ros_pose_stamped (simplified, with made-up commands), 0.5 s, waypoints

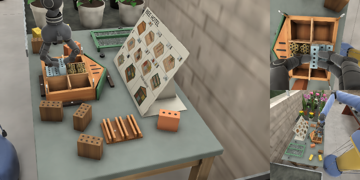R 517 -384 105, 4 -2 -100, -99 15 -4, 16, tips 0 -22 160, 15 17 161, -15 17 161. Base. Camera 281 -1409 754, 40 69 -60, 89 -45 7
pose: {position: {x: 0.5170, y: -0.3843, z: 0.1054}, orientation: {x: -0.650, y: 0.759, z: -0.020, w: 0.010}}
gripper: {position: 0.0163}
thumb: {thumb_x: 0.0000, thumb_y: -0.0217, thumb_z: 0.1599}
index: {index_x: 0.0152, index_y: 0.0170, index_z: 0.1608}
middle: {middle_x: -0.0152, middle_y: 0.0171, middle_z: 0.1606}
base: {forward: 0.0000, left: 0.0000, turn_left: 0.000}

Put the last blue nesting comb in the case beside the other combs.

pose: {position: {x: 0.5170, y: -0.3848, z: 0.0927}, orientation: {x: -0.650, y: 0.760, z: -0.020, w: 0.010}}
gripper: {position: 0.0017}
thumb: {thumb_x: 0.0000, thumb_y: -0.0038, thumb_z: 0.1489}
index: {index_x: 0.0152, index_y: 0.0036, index_z: 0.1537}
middle: {middle_x: -0.0152, middle_y: 0.0036, middle_z: 0.1534}
